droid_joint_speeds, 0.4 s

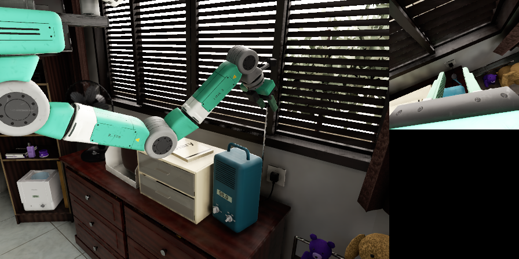R joints 15 61 15 77 -2 -96 163, 682 -275 484, 66 -14 -74, -20 -98 0, 42. Torso joints 178. Camera -177 -657 699, 73 61 -32, 64 -77 0

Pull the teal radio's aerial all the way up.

[-0.07, -0.04, 0.08, 0.22, -0.09, -0.17, -0.04, 0.62, -0.002]
